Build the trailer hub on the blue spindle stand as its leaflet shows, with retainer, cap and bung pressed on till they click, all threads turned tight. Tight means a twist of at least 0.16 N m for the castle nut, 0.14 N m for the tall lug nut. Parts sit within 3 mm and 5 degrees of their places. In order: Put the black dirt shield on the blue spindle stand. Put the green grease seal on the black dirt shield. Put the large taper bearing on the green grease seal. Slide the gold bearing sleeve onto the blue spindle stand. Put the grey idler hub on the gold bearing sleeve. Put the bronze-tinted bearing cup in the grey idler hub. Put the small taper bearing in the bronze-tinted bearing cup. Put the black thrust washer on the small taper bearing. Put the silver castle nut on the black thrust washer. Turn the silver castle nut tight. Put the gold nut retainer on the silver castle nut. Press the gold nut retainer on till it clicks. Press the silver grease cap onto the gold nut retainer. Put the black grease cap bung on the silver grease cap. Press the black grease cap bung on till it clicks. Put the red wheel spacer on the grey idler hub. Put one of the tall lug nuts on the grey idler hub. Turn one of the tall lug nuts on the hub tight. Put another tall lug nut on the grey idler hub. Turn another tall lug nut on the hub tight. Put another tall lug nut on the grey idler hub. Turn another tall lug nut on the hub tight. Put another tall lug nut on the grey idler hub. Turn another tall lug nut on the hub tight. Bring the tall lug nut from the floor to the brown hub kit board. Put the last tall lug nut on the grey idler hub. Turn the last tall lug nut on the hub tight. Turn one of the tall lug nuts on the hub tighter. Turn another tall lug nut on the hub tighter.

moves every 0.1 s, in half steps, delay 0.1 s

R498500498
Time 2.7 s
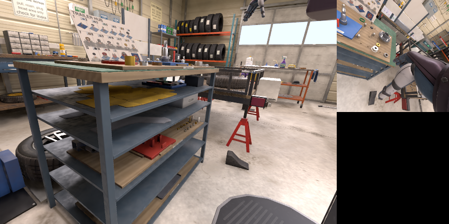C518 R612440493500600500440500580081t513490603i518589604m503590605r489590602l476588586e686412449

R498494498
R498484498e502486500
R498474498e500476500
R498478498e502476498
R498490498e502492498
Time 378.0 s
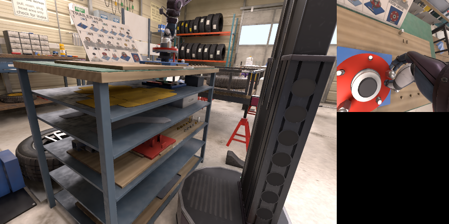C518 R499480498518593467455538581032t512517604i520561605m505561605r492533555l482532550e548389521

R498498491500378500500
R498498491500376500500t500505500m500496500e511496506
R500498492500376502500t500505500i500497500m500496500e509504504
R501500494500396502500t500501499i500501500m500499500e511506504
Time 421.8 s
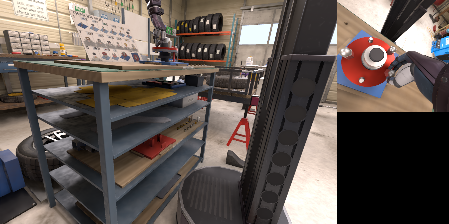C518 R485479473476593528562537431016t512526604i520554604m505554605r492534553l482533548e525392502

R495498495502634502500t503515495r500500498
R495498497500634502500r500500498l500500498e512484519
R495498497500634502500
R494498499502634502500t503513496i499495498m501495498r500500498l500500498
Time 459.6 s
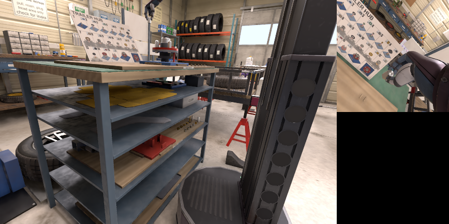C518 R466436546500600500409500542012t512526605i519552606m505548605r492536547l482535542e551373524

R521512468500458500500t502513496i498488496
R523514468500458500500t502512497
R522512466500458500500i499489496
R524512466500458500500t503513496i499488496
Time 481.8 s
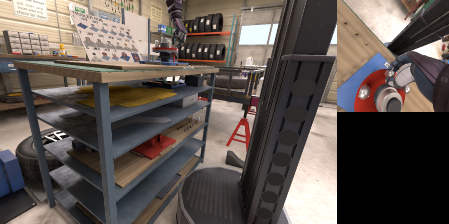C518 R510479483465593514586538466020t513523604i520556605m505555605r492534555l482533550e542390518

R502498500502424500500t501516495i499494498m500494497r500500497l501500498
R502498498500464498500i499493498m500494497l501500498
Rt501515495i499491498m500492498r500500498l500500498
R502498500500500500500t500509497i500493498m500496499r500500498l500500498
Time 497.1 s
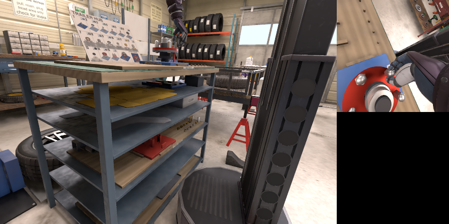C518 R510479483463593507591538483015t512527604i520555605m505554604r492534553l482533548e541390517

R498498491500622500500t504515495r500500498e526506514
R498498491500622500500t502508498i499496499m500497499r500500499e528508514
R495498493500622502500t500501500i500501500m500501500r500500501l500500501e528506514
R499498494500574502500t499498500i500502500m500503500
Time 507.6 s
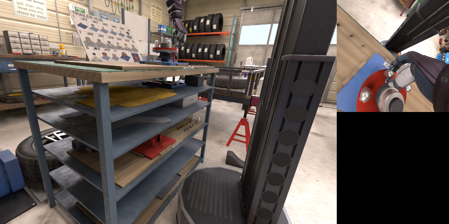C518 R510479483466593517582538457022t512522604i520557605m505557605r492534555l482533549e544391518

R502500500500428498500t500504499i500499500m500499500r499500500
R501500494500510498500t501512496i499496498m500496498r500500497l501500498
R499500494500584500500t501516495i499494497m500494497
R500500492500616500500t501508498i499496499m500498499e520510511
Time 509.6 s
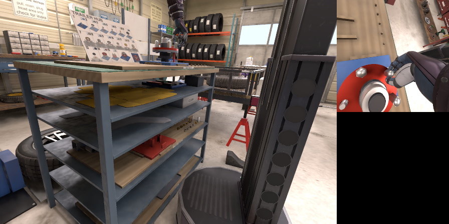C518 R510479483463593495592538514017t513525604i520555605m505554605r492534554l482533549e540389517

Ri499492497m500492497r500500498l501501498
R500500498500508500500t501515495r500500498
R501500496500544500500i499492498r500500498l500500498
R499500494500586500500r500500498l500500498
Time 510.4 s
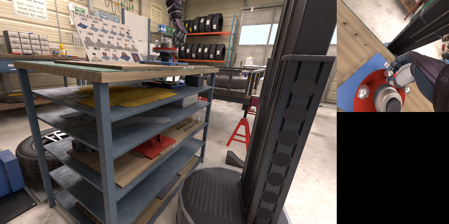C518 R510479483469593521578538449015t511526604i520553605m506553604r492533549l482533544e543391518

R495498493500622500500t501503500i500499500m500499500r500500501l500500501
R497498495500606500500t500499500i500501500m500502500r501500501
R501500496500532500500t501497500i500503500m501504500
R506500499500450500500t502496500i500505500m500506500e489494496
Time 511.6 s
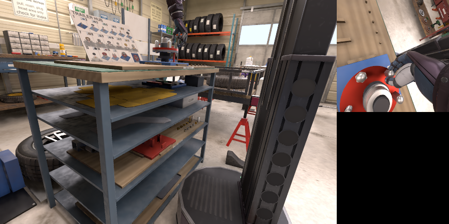C518 R510479483462593499593538504017t513525604i520555605m505554605r491534554l482533549e541390517

R499498494500604500500t500512497i499495499m500494498r500500498e518508510
R500498492500620500500t501509498r500500498l500500498
R500498492500622502500t503511497r500500498
R498500491500622502500t504509498i499496499m500495499e528508514
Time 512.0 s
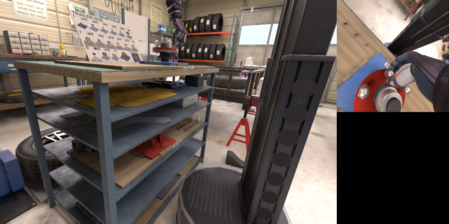C518 R510479483469593521578538450017t509525604i520554605m506554605r492534552l482534547e543391518

R497500493500620502500t503504499i500499499m500498499r500500501l500500501e528504514
R497500495500614500500t502500500i500501500m499501500
R501500496498578500500t502497500i500504500m500506500
Rt501495500i500506501m500507501
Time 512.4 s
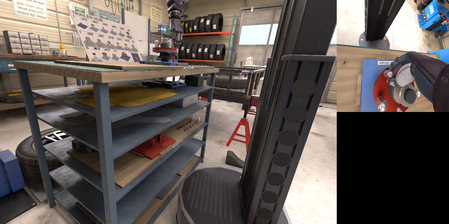C518 R510479483491593537522538410018t509524604i520555605m505553604r492534552l482534547e548392520

R503498497500508502500t503494500m500506500r500500502l500500501
Rt503494500i500503500l501499502
Rt502497500i500502500m500502500
Rt501499501r500500502l500500501
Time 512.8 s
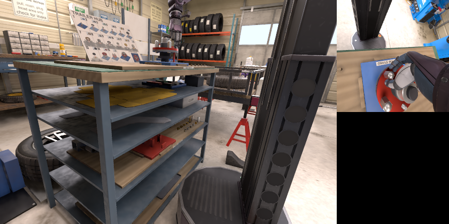C518 R510479483494593537514537408030t512517604i520560605m505560604r492534554l482533549e549393521

Rl500500501
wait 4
R500496498t500497500i500503500m500504501
R500494498
R498492498m500503500
R499492496i500501500
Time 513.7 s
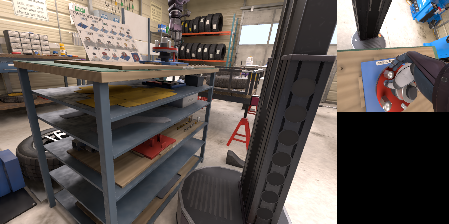C518 R510478483494593537514538408036t512515605i520563605m505564606r492534555l482533550e549392521

hold
R500496498
hold
hold
hold
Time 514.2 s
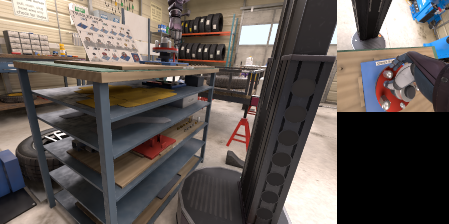C518 R510477483494593537514538408038t512514605i520564605m505565605r492534555l482533550e549392521

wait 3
R501486496
R501474496
R500464498
R500470498t501502500m500499500
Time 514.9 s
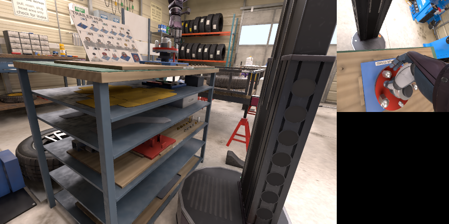C518 R510474483494593537514538408038t512514605i520564605m505565605r492534555l482533550e550391522

R503490497t501507499i500497500m500498500
R503514497t500503500m500497500
R502530498t500507499i500497500r500500499
R502534498t500499500i500499500r500501500
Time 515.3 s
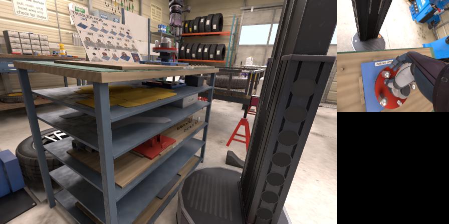C518 R510475483494593537514538408030t513519604i520561605m505562605r492534555l482533550e550391522

R503534497r500500501
R501530496r500500501
R500520498
hold
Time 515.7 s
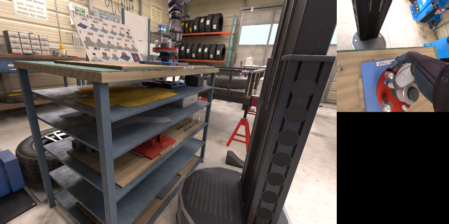C518 R510480483494593537514538408031t513518604i520561605m505562605r492534556l482533550e550393521

hold
hold
R502498498500462498500e487492495
R504498501500426498500
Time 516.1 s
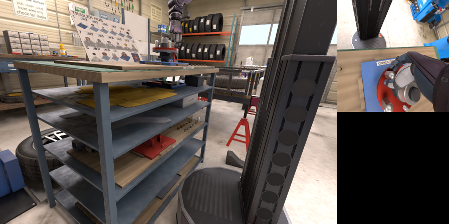C518 R510481483493593537515538409031t513518604i520561605m505562605r492534556l482533550e549394521

R503498503500400498500
R505500505500398500500
R505500505500396500500e479490491
R505500505500402500500t500506500i500494500m500494500
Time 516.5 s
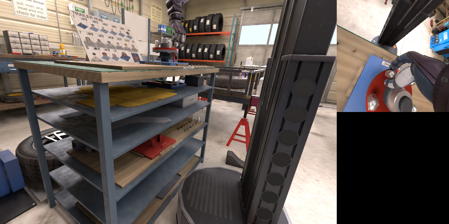C518 R510480483474593526566537435031t513518604i520561605m505562605r492534556l482533550e546393519

R502498502500434500500t500512500i500488500m500488500
Rt500505500i500495500m500496500
Rt501511497i499495498m500496498r500500499l500500499
R500500498502500500500t502526489i498490496m499489494r500500497l500500498
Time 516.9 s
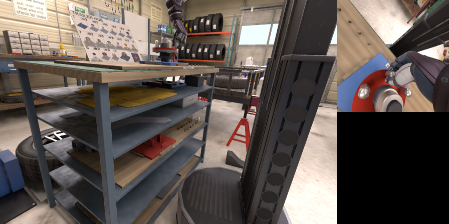C518 R510480484466593514585537463018t513523605i520553605m505555605r492534556l482533550e543392518

Rt503529487i498488495m499486493l501500498
R503498497500504500500t502526488r500500497l501500498
R501498494500528500500t501526488i499489496m500484493l501501498
R501498494502556500500t501528487i499488496m500483493r500500498
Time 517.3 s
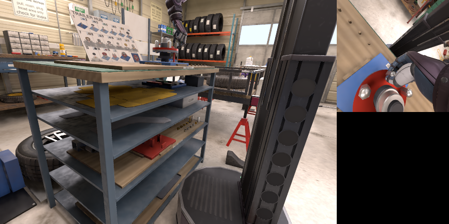C518 R510481484467593515585537462013t515527604i519551604m504555604r492534552l483533547e543392518

R502498492502572500500t501531484i498487495m500481492r500500498l500500498
R502498492502572502500t503535480i497487494m499479490r500500498l500500498e516500510
R502498492502550502500t506537479m499478489r500500498
Rt508537478r500500498l500501498
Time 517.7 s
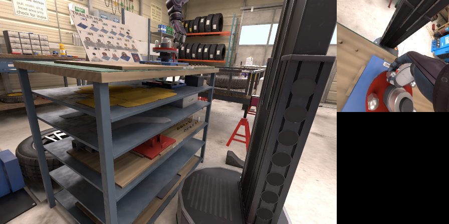C518 R511481484477593528561537430012t509527604i519548603m509556605r492534550l482533545e545393519

Rr500501498
hold
hold
R498498491502528502500t512537478i499489496m498477488r500501499l500501499
R498498489502556502500
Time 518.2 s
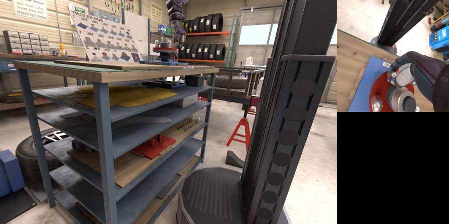C518 R511481484479593530557537427012t508527603i518548603m506556605r492534548l482534543e546392519

R498498489501574504500
R500498490501572504500
R500498492502550502500t513535480i498493497r499501500
R500498492502524502500t515534481i498495497m496479489
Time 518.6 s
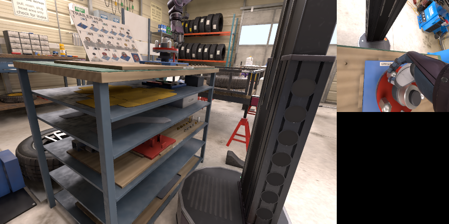C518 R511481484492593536524537410011t506527603i519546603m508556605r492535547l482535542e549393521

Rt516532482i499497498m496480490
Rt516532483m497478489
Rt516534481i499496498m497477488
Rt509519493i499498499m498488495
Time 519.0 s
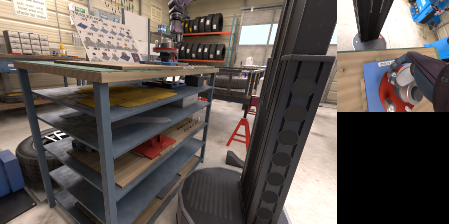C518 R511481484495593536515536408012t508527603i519546603m504557605r491536547l482535542e550394521

Rt499500500i499500500m503499500
Rt499498500i500502500m502502500
Rt499497499i500504500m501505500
Rt502492500i500511501m501509500r500500501l500499501
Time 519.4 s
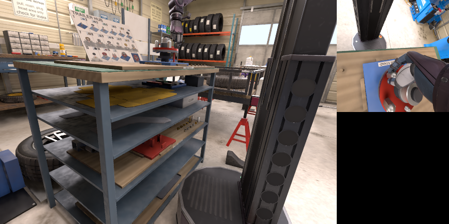C518 R512481483495593536515537408015t506524604i519547603m507557605r491536547l482535542e550394521

Rt505492500i500514502m499504500r500499504l500498504
Rt506494501m499500500r500499503l500499503
Rt504499501i501505501r500499505l501498503
R502486498m499498500l501499504
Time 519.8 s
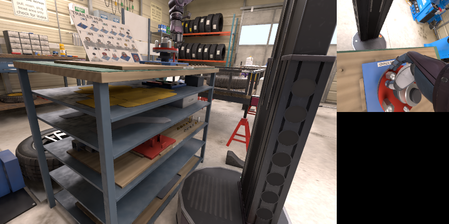C518 R511480483495593537515537408033t510516604i519560605m506563605r491535550l482534545e550394521

R503462497502502500500t501502500r500499504
R514448481504508501500e510468512
R534450456508518500500l500500501
R553464436512526501500l500500501
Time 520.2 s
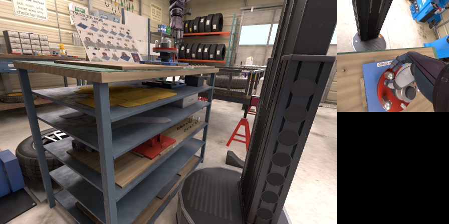C518 R512475482495592538513538408032t512517604i520561605m505561605r491534555l482532549e551391523

R561476425514530501500
R564484422515532499500
R564488424515532499500
R556490430515530499500
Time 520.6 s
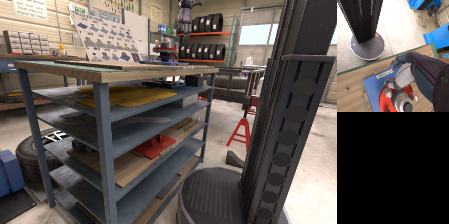C518 R523469470502589546497546411031t512517604i520561605m505561605r491534555l482532550e550391522

R547492443511526498500
R531494460507518497500
hold
R506498493502502500500
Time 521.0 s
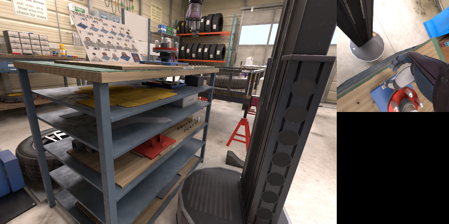C518 R532468459511585551482552417031t512517604i520561605m505561605r491534555l482532550e545397517

hold
hold
B499501499
B494505494
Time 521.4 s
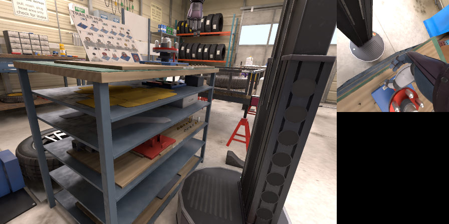C518 R533467459511585552482553417031t512517604i520561605m505561605r491534555l482532550e544398517

R501500496 B485514484
B475526472
B466535461
B460541455
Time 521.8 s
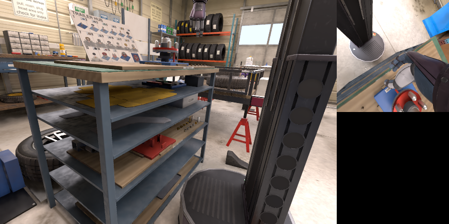C518 R538468455514585551478553418031t512517604i520561605m505561605r491534555l482532550e552398511

B456545451
B457545452
B460541454
B466534461
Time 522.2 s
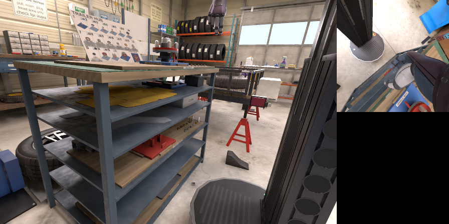C518 R555467437520585549467553422031t512517604i520561605m505561605r491534555l482532550e576398493

B475526471
B485515484
hold
hold
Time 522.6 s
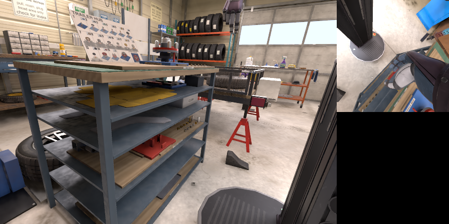C518 R565467425524585547461553425031t512517604i520561605m505561605r491534555l482532550e591398480

hold
hold
hold
hold
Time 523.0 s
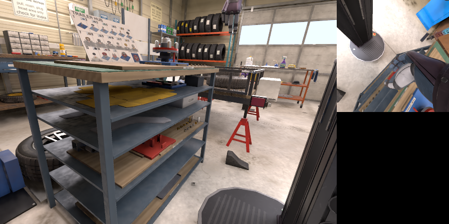C518 R564468427524585547461553425031t512517604i520561605m505561605r491534555l482532550e591398480

hold
hold
hold
hold
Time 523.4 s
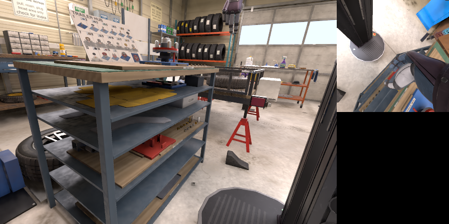C518 R565468426524585547461553425031t512517604i520561605m505561605r491534555l482532550e591398480

hold
hold
Rt500498501i499503501m500498499
Rt500490502i498512502m499487490
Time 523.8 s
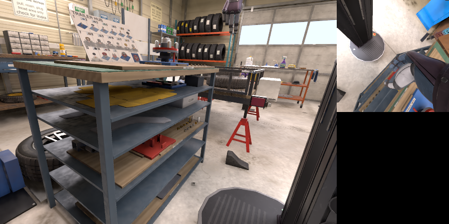C518 R565468426524585547461553425031t512517604i520561605m505561605r491534555l482532550e591398480

Rt500480501i496521501m499478476
Rt500477498i495522498m500481468
Rt501483497i495514497m501490473
Rm501497485
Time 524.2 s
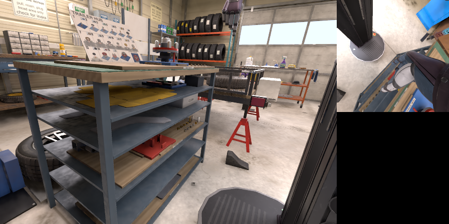C518 R565468426524585547461553425050t512499606i516583606m504540581r491534555l482532550e591398480

Rt500496499m500498493
Rm500499495
Rm500500496
R500500500500502500500t500507501i499496501
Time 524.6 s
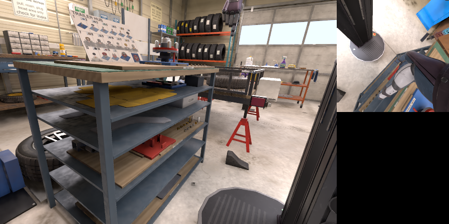C518 R565468426524585547461553425060t513490603i513588604m505536565r491534555l482532550e591398480

R500500508496512499500t500511501i499488501
R502502521492526498500t500514501i500488501
R502504529488536497500t500512500i500491499
R503504533488540497500t500512500i500491500
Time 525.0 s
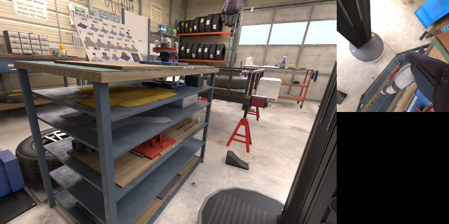C518 R565468428528586543456551427044t513500605i513577606m505536562r491534555l482532550e594397481

R503504531488540497500t500511500i500489500
R501502531488540497500t501512499i501489500m500500499l500500499
R501504531488540499500t500501500i500498500m500501500l500501500
R503504531489540502500t500501500i500495500m500500501
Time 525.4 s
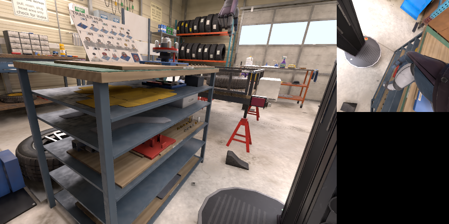C518 R566469434539588527439547436023t513515605i513564606m505536562r491534555l482532550e604395483

R505504532489540502500i499500500m500500501l501500501
R505504532489540502500
R503504531489540504500
R503504531489540504500
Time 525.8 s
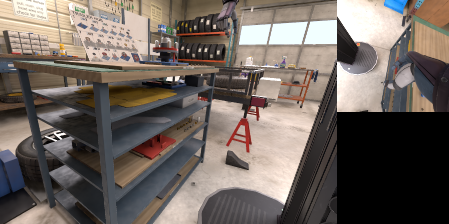C518 R567469440543590510423542451022t513515605i512563606m505537563r491534555l482533550e614393484

R503504531489540506500
R505502532489540506500
R508504530489540506500
R508504530490540506500
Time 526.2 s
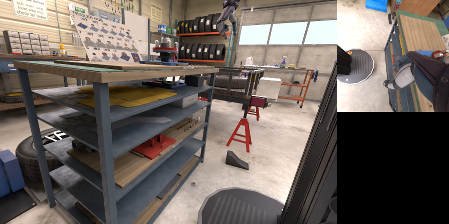C518 R568470445540591491412536470022t513515605i512563606m505537563r491534555l482533550e623391483

R505504532490542506500
R505504532492540509500
R506504530492540509500
R508504528492540509500
